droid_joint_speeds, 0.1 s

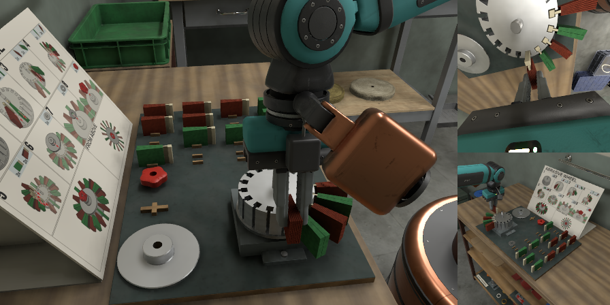R joints -22 9 95 12 73 -77, 687 305 113, -2 20 -98, -99 -11 0, 13. Camera 755 647 441, 2 -82 -57, -100 -1 -1

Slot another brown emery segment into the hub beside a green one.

[0.00, 0.03, 0.10, 0.01, -0.12, -0.03, 1.00]
